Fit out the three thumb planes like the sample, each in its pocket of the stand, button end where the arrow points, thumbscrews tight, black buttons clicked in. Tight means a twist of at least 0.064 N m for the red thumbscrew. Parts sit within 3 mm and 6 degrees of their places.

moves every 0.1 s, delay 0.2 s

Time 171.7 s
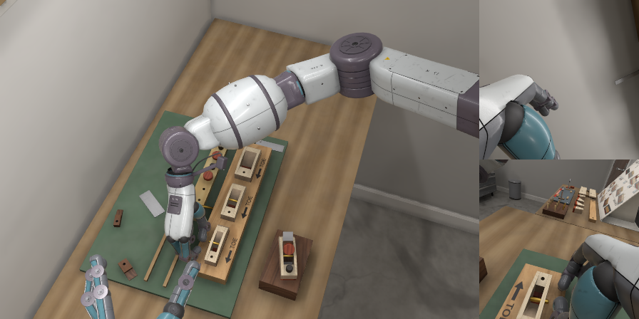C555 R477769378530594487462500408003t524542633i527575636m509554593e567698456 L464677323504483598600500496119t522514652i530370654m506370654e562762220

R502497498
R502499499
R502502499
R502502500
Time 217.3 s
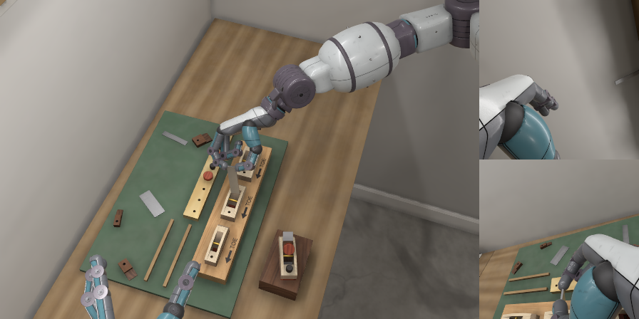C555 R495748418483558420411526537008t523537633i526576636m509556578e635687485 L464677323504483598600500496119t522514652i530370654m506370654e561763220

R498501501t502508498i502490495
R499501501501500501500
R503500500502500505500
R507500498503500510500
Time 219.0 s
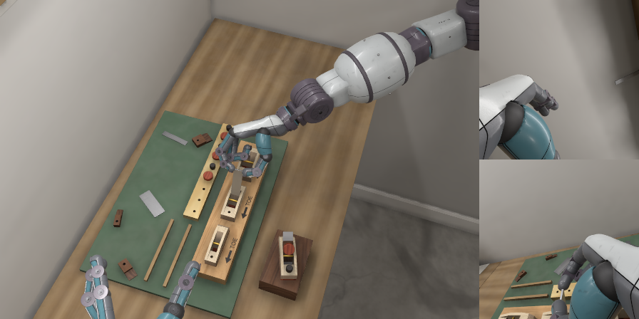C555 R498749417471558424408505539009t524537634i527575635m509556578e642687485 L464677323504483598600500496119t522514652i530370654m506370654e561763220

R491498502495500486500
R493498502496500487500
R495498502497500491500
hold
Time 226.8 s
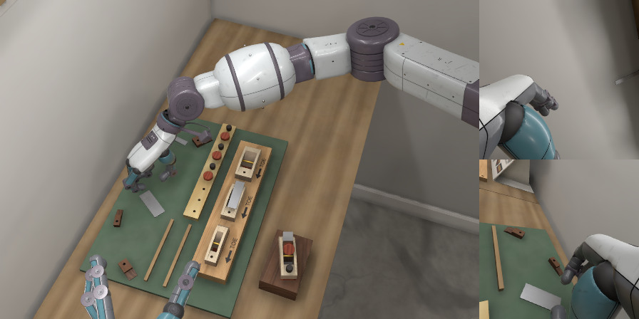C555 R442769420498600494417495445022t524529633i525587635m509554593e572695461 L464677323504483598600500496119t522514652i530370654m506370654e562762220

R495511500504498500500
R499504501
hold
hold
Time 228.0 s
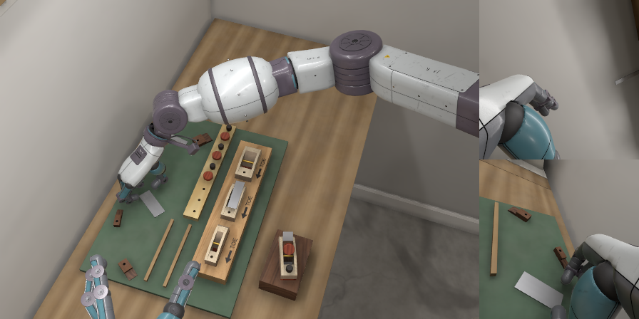C555 R439777419499600500419500441022t524529633i525587635m509554593e566697456 L464677323504483598600500496119t522514652i530370654m506370654e562762220

R500505499
R500506500
R500507500
R500507500
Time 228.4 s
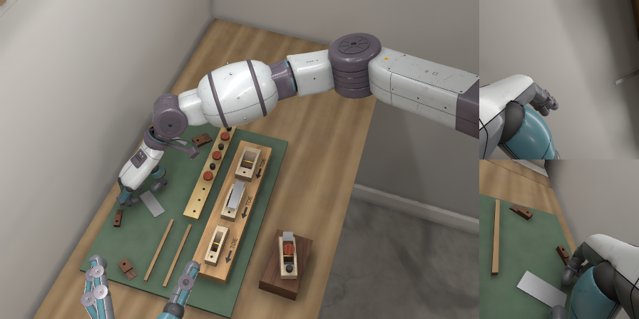C555 R439779419499600500419500441022t524529633i525587635m509554593e566698455 L464677323504483598600500496119t522514652i530370654m506370654e562762220

R500506500
R500500500
Ri500501501
hold
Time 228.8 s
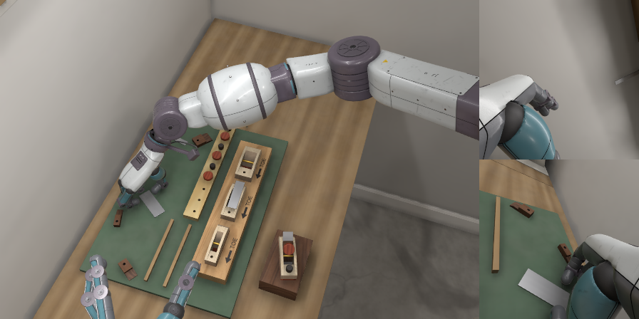C555 R438780419499600500419499441022t524529633i525587634m509554593e566699454 L464677323504483598600500496119t522514652i530370654m506370654e562762220

R500500501
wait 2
Rt500501500i500499500
Rt500504500i500496500
Rt500505500i500495500
Ri500495500
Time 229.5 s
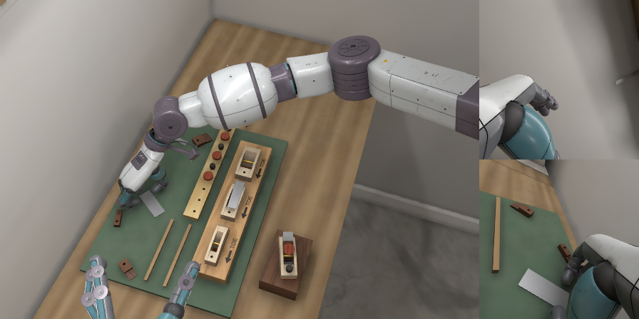C555 R438780419499600500419499441020t524530633i525586635m509554593e566699454 L464677323504483598600500496119t522514652i530370654m506370654e562762220

Ri500495500
Ri500495500
Rt500502500i500495500
Rt500498500i500499500
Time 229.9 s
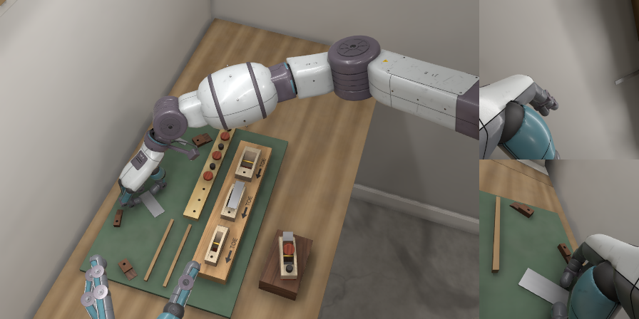C555 R438780419499600500419499441013t524534633i526580635m509554593e566699454 L464677323504483598600500496119t522514652i530370654m506370654e562762220

Rt501502499i501497499m500500499
R501501500t501505498i501494497m500499496
R501501500t501507497i501493496
R500502500m500500496
Rt501508497i502491496m500500496
Rm500500496
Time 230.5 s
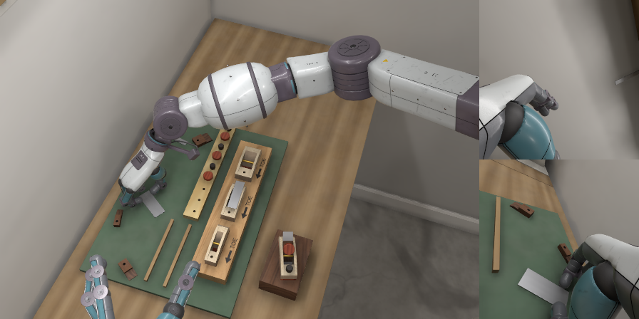C555 R439780419499600500419500441013t524534633i526580635m509554589e566699454 L464677323504483598600500496119t522514652i530370654m506370654e562762220

R500501500m500500496
hold
Rt500508497m500500496
hold
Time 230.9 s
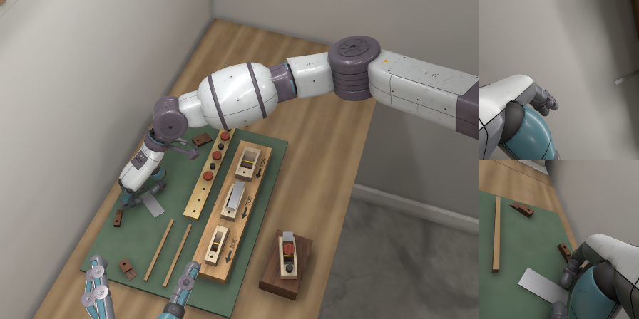C555 R439780419499600500419500441013t525534633i527580635m509554584e566699454 L464677323504483598600500496119t522514652i530370654m506370654e562762220

Rm500500496
hold
Rm500501498
hold
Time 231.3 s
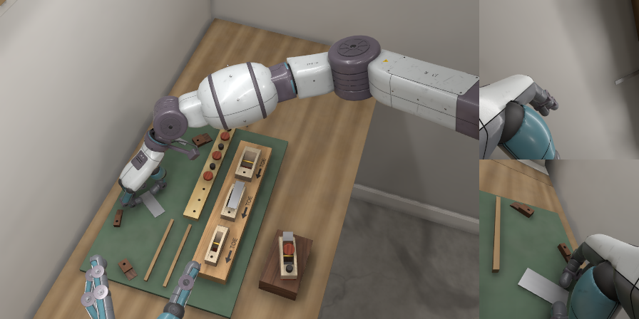C555 R439780419499600500419500441013t525534633i527580635m509554580e566699454 L464677323504483598600500496119t522514652i530370654m506370654e562762220

hold
R500499500
R500494500
R500489500
R500480500
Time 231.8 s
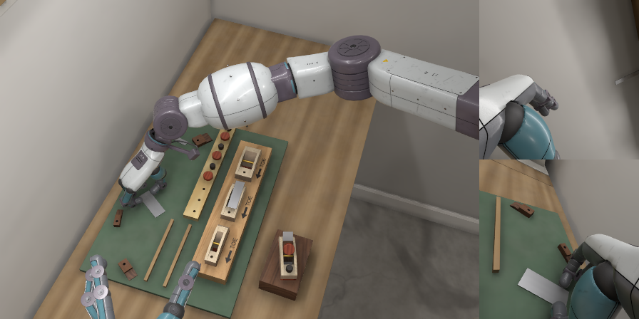C555 R439780419499600500419500441013t524534633i527580635m509555579e566699455 L464677323504483598600500496119t522514652i530370654m506370654e562762220

R500474500
R499468500
R500466501499500499500e501481508
R506467503499502498500
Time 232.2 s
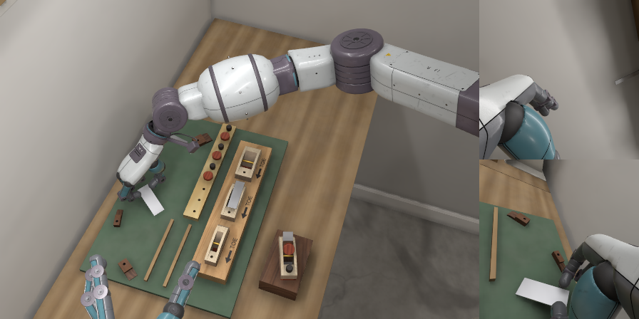C555 R439769419499600501419499441013t524534634i527580635m509555579e567695457 L464677323504483598600500496119t522514652i530370654m506370654e562762220

R514469507499506498500
R526473511499511498500
R537477517499515497500t500504499i500496500m500501500
R544480519499517496500t499495503i498504504m500500506
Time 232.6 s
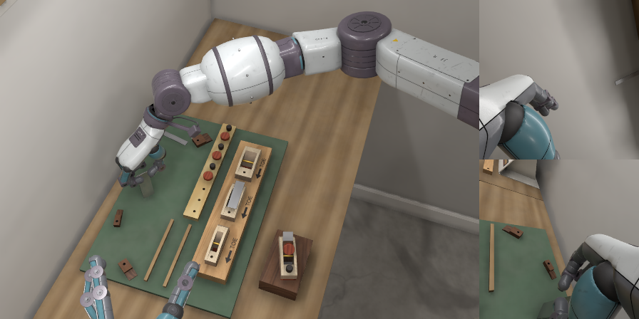C555 R444757421501600499415501448001t525542630i528571632m509555579e573686464 L464677323504483598600500496119t522514652i530370654m506370654e562762220

R532486514499513496500t499497503i499501504m500499514e529483520
R514495506t500501503i500498503
Rt500505501
R498502499t500507500i501495500
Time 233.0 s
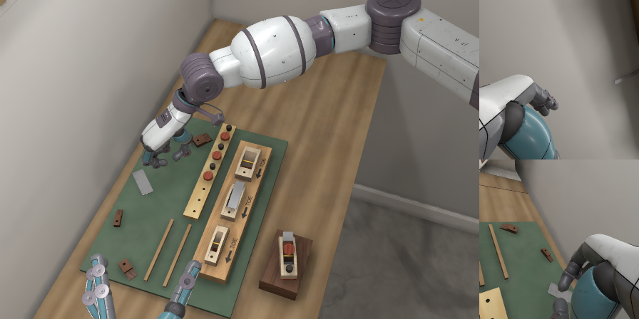C555 R457751427504600498407503463003t524539633i527572636m509554590e585680473 L465676323504483598600500496119t522514652i530370654m506370654e562762220

Rt500506500i501495500
hold
R501500500t500504500
Rt500504500
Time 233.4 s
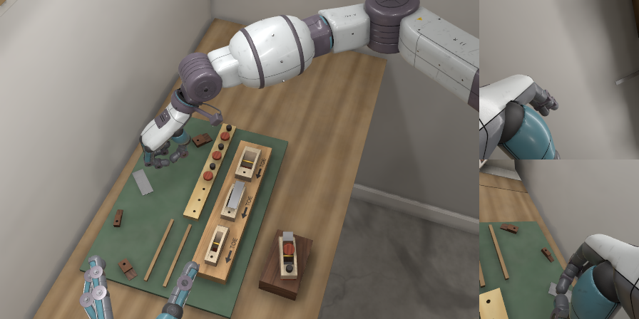C555 R457751427505600498407504463000t524547634i528566636m509554593e585680473 L464677323504483598600500496119t522514652i530370654m506370654e561762220

Rt500501499i500498499
Rt500502498i500497498m500500499
Rt500496500i499503499
Rt500489501i498513500m499500500
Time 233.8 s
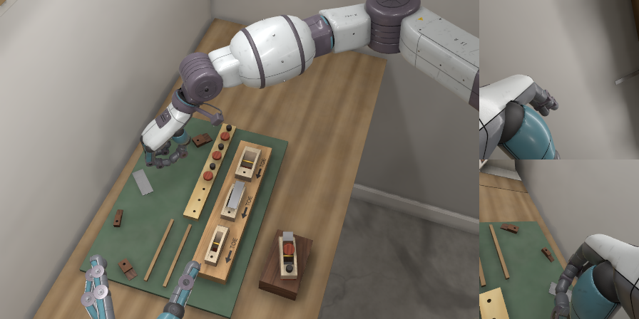C555 R457751427505600498407504463000t524548634i528565636m509554593e584680473 L464677323504483598600500496119t522514652i530370654m506370654e562762220

Rt500483500i498516500m500500501
Ri498514500
R500500500i499510499
Ri499506500
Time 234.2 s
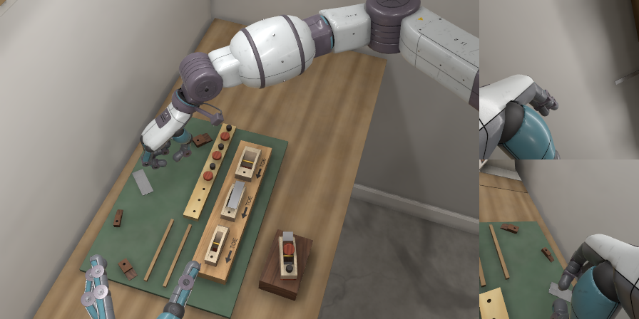C555 R457751427505600498407504463013t524534633i526580635m509554593e584680473 L464677323504483598600500496119t522514652i530370654m506370654e562762220

hold
hold
hold
R494504502t500498500i500502500
R486509505500499501500
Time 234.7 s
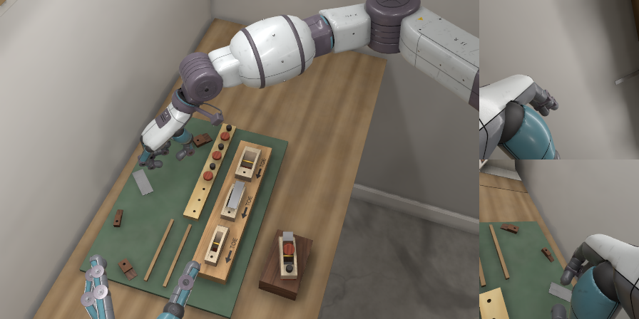C555 R457751427505600498407504463019t524531633i525586635m509554593e585680473 L464677323504483598600500496119t522514652i530370654m506370654e562762220

R476517509501497502500
R468522513501496503500
R463528515501496503500
R462532515501496503500e469519474
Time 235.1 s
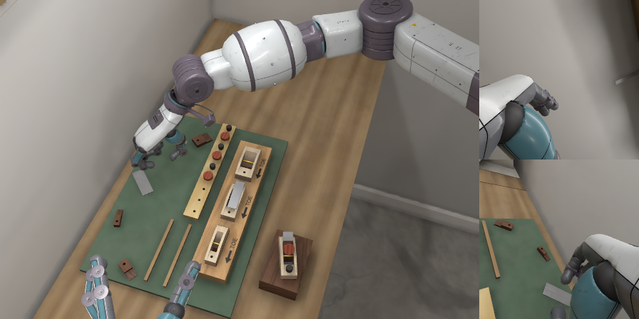C555 R448757430503600498409502460022t524529633i525588635m509554593e578685468 L464677323504483598600500496119t522514652i530370654m506370654e562762220

R466533513501497503500
R473531510502497503500
R483524507
R491515504
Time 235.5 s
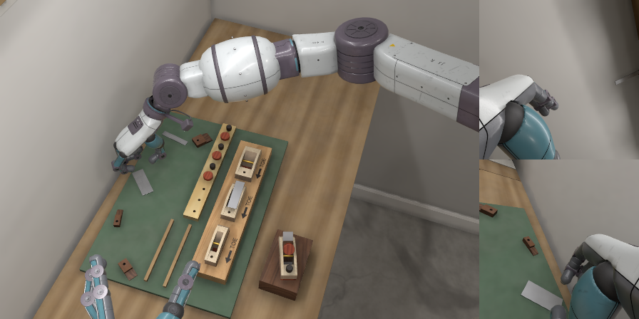C555 R433772436500600499411500455022t524529633i525588635m509554593e566693457 L464677323504483599600500496119t522514652i530370654m506370654e561763220

R497506502
hold
hold
hold
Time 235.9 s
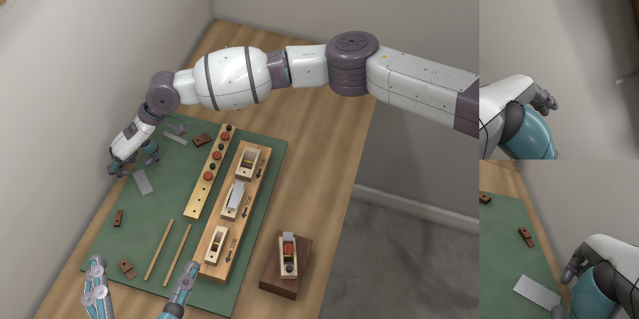C555 R432774437500600500411500455022t524529633i525588635m509554593e564696454 L464677323504483598600500496119t522514652i530370654m506370654e561762220

R500501500
R500503500
R500505499
R500506499
R500506499
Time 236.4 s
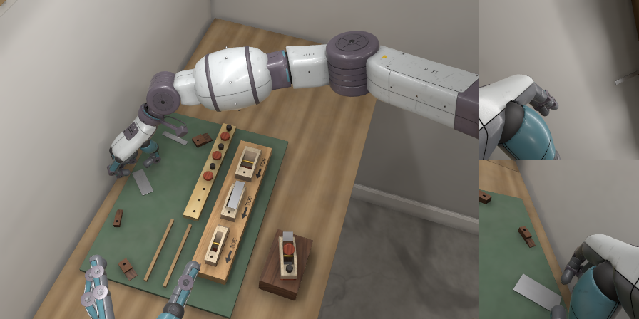C555 R432775436499600500411500455022t524529633i525588635m509554593e564696454 L464677323504483598600500496119t522514652i530370654m506370654e562762220

R500506499
R500506499
R500506500
R500506500
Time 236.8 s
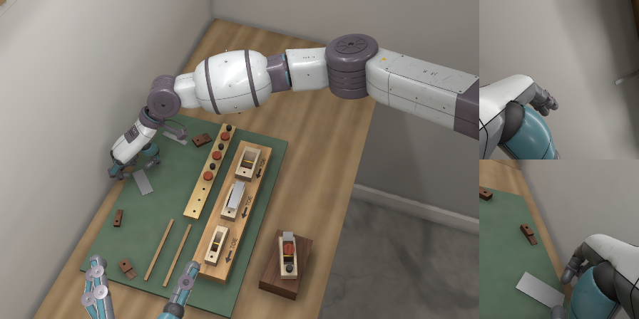C555 R432777436499600500411500455022t524529633i525588635m509554593e564698453 L464677323504483598600500496119t522514652i530370654m506370654e561762220

R500506500
R500506500
R500506500
R500506500
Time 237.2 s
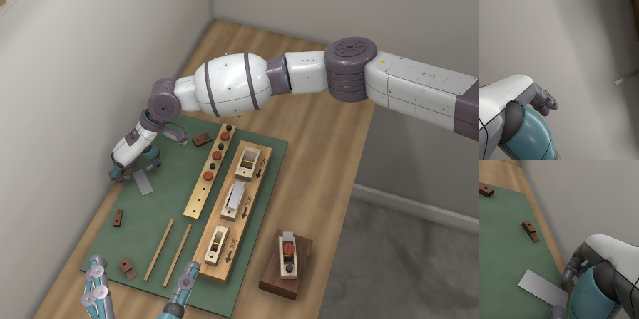C555 R432780436499600500411500455022t524529633i525588635m509554593e563699452 L464677323504483598600500496119t522514652i530370654m506370654e561762220

R500500500
hold
hold
hold
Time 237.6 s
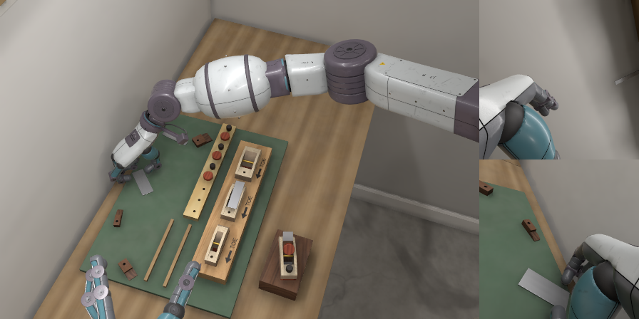C555 R432780436499600500411499455022t524529633i525587635m509554593e563699452 L464677323504483598600500496119t522514652i530370654m506370654e562763220

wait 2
Rt500501500i500499500
Rt500505500i500495500
hold
Ri500495500
Ri500495500
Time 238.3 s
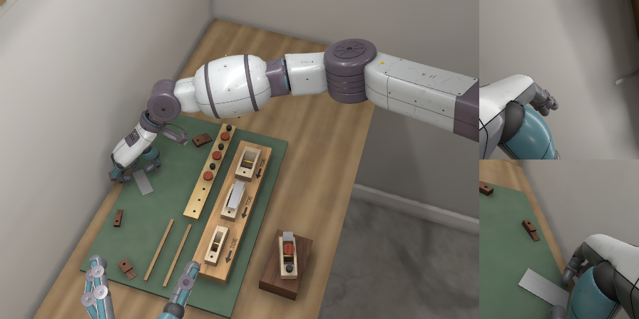C555 R432780436499600500411500455018t524531633i525585635m509554593e563699452 L464677323504483598600500496119t522514652i530370654m506370654e561762220

Rt500501500i500495500
Rt500502500i500495500
Rt500499500i500499500
Rt501503498i501497498m500500498
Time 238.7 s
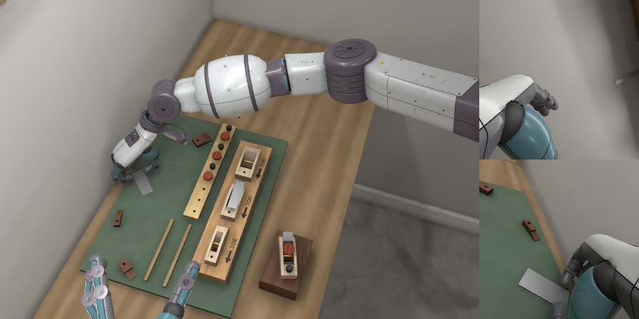C555 R432780436499600500411500455013t524534634i526580636m509554593e563699452 L464677323504483598600500496119t522514652i530370654m506370654e561762220

Rt501506497i501494497m500499496
R501501500t501507497i501493497
R500501500t500508497i501491497m500500496
R500502500m500500496
Rm500500496
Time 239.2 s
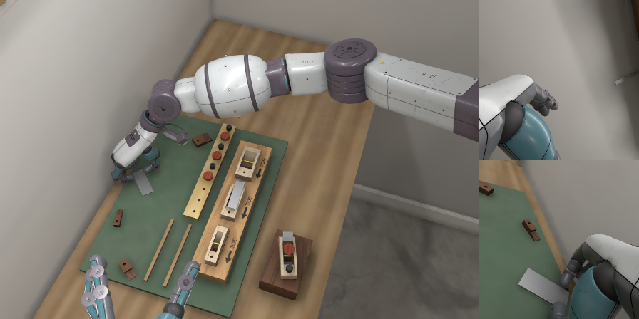C555 R432780436499600500411500455012t524534633i526580635m509553589e563699452 L464677323504483598600500496119t522514652i530370654m506370654e561762220

Rm500500496
hold
Rm500500496
hold
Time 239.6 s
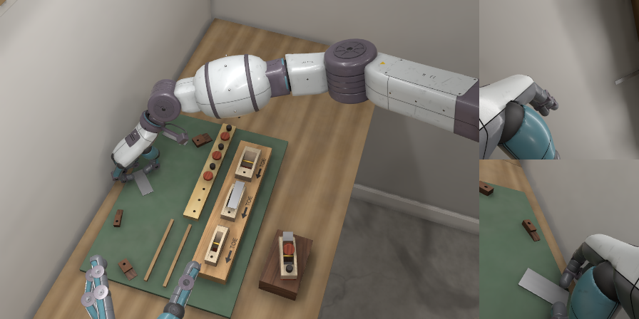C555 R432780436499600500411499455013t524534633i526580635m509554584e563699452 L464677323504483598600500496119t522514652i530370654m506370654e562762220

Rm500500497
Rm500501498
hold
hold
R500501500m500501499
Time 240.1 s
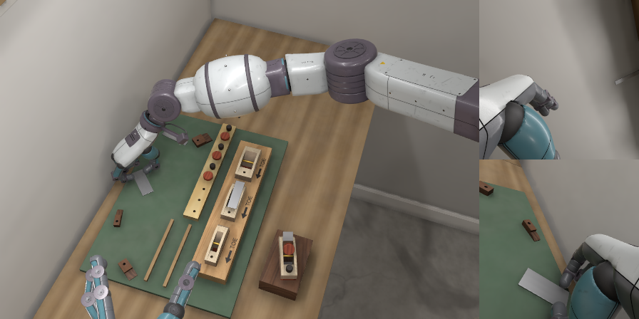C555 R432780436499600500411500455013t524534633i526580635m509555580e563699452 L464677323504483598600500496119t522514652i530370654m506370654e562762220

R500499500
R500495500
R501490499
R501485497
R503482495
R503481493
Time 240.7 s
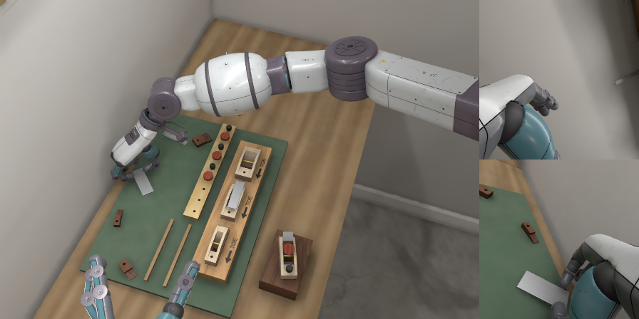C555 R432777436499600501411500455013t524534634i526579636m509555579e564698454 L464677323504483598600500496119t522514652i530370654m506370654e561762220

R504480492
R505483491
R506485489
R506487490e504490507
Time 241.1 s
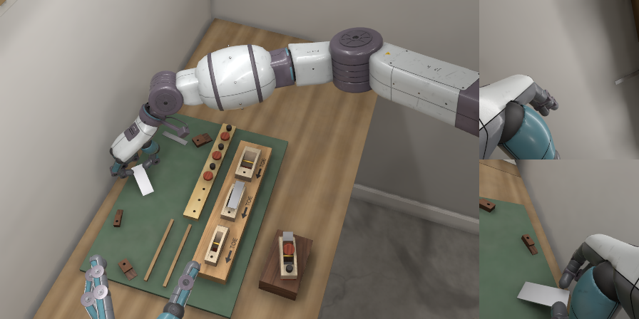C555 R434769432499600501411500455013t524534634i526579636m509555579e566694457 L464677323504483598600500496119t522514652i530370654m506370654e561762220

R505486491
R506484492
R509482494499501499500
R518479500499505498500t501509497i502491496
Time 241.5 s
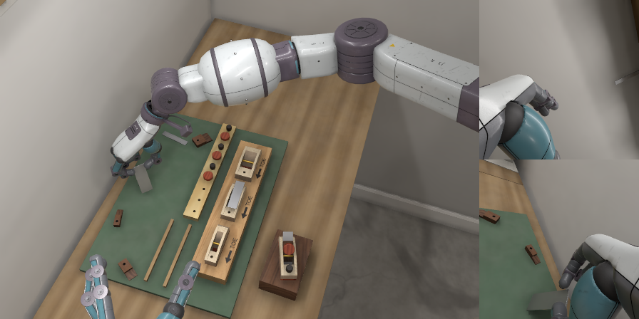C555 R436763428499600501411500455012t524535633i526579635m509555579e568690460 L464677323504483598600500496119t522514652i530370654m506370654e562762220

R528478506499509498500t501505499i501496499
R539480510499512497500t500495503i499503503m500499510e534481527
R530487509499509497500t499497503i499501504m500499514e525485519
R513494504499504498500t499500502i499499503
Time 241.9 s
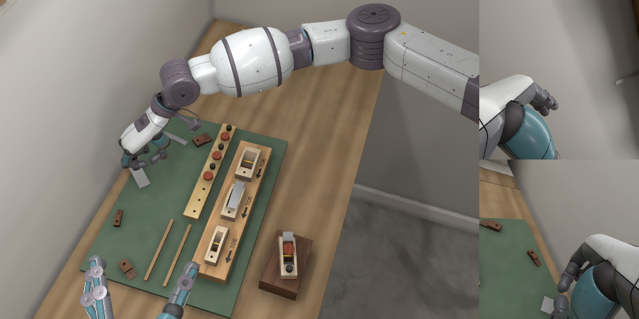C555 R447755430502600500406502465000t525543631i528570633m509555581e578684469 L464677323504483598600500496119t522514652i530370654m506370654e562762220

R501502499t499505501i500496501
Rt500506500i501495500
Rt500506500i500495500
Ri500497500
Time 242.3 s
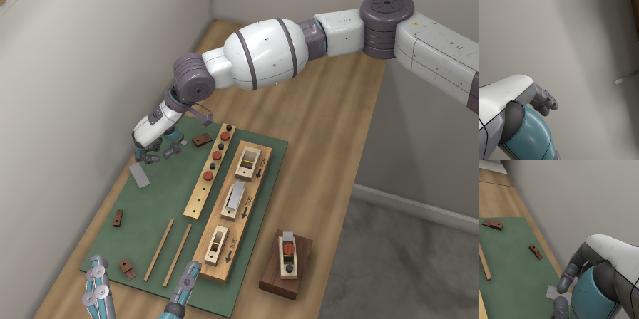C555 R450753431504600499405503468000t524545633i528568636m509554593e581682471 L464677323504483598600500496119t522514652i530370654m506370654e562762220

Rt500501500i500501500
Rt500497500i499507500
Rt500493500i499510499
Rt500490500i498512499
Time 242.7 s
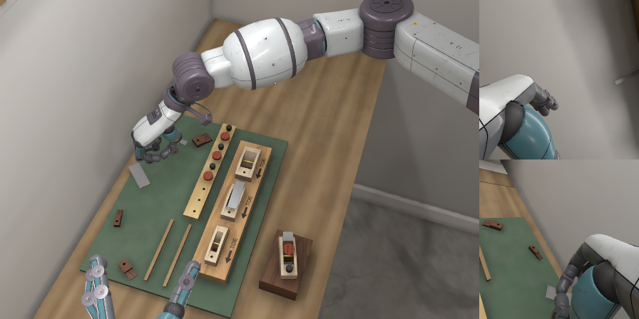C555 R450753431504600499405503468000t524547633i527568636m509554593e581682471 L465677323504483598600500496119t522514652i530370654m506370654e562762220

Rt500489501i498512500
Rt500490500i499510500
hold
hold
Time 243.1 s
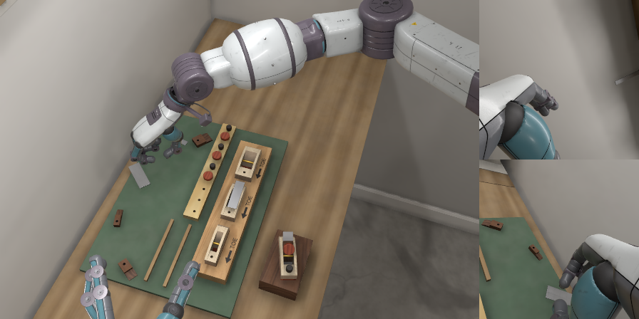C555 R450753431504600499405503468014t524535634i526583635m509554593e581682470 L464677323504483598600500496119t522514652i530370654m506370654e562762220

hold
hold
R494505502500498501500t500498500i499502500
R486512504500496501500t500497500
R475523507500493501500
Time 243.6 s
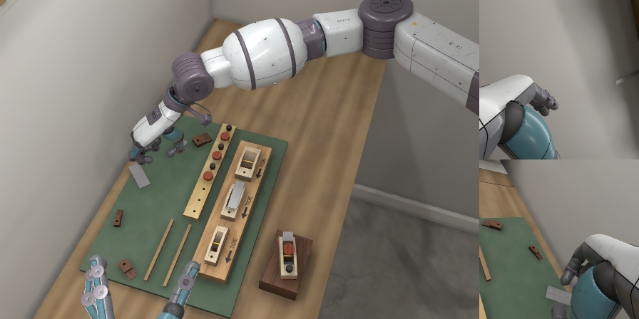C555 R450753431503600499405503468018t524532633i525585635m509554593e580683470 L464677323504483598600500496119t522514652i530370654m506370654e562762220

R467531510501491502500i500501500
R465536510501490503500
R470537508501491503500
R480529506
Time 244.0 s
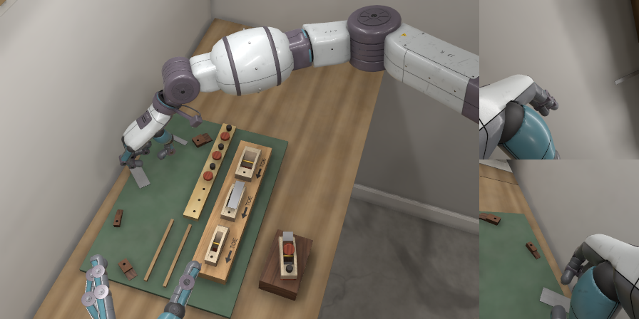C555 R439763434502600499409501458022t524529633i525587635m509554593e570691461 L464677323504483599600500496119t522514652i530370654m506370654e562762220

R490518503501498502500
R497508502501499501500
hold
hold
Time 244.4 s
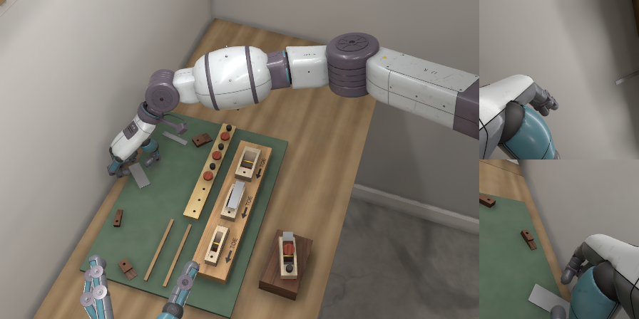C555 R432774436500600500412499452022t524529633i525588635m509554593e564697453 L464677323504483598600500496119t522514652i530370654m506370654e561762220

hold
hold
hold
R500501500e500497501
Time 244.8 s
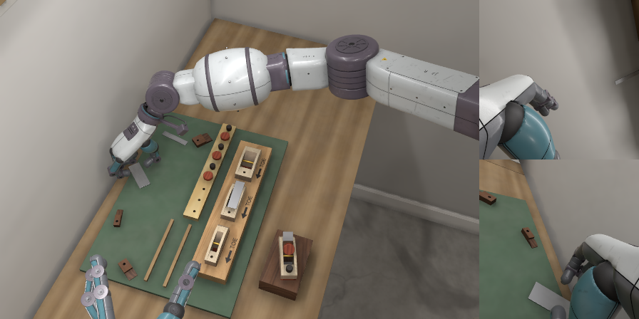C555 R432774436499600500413500452022t524529633i525588635m509554593e564697453 L464677323504483598600500496119t522514652i530370654m506370654e562762220

R500503500
R500505500
R500507499
R500507499
